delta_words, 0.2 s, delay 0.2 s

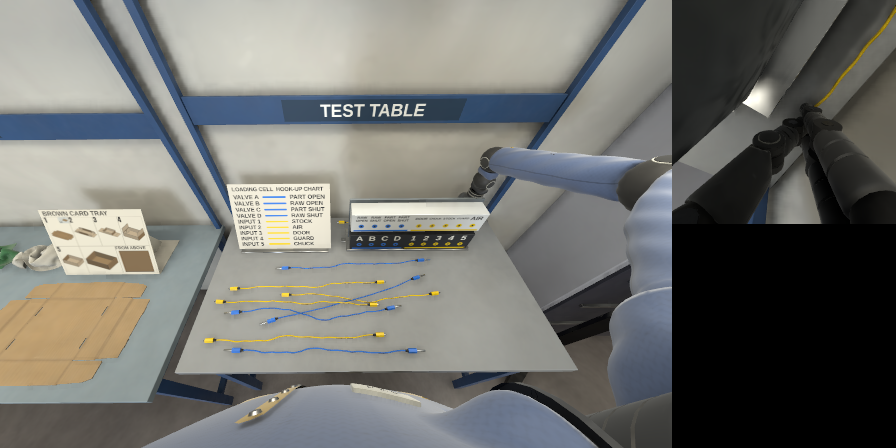R 587 815 733, 0 100 3, -51 -3 86, 0, tips 0 25 174, 15 31 192, -15 30 192. Base. Head -1 48. Camera 853, 0 75 66, 100 1 0

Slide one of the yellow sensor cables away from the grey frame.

R right 7 down 1 tipaway 0t500519488i500487498m500470493 B500500500
